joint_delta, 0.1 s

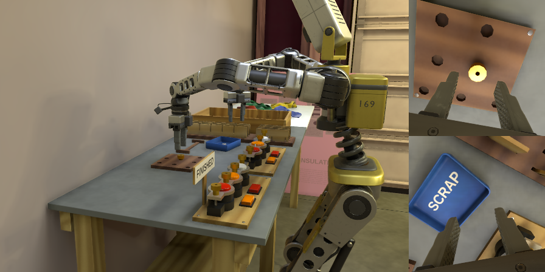R joints 115 53 -118 108 -78 79 101, 426 -247 127, 0 0 -100, -78 -63 0, 46. L joints 99 6 -119 53 -65 74 40, 568 69 71, 0 0 -100, -2 -100 0, 47. Torso joints 409. Base. Camera 65 1339 417, 30 -93 -22, -95 -31 0

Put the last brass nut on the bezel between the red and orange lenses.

L493497498496497495500500 B500500500
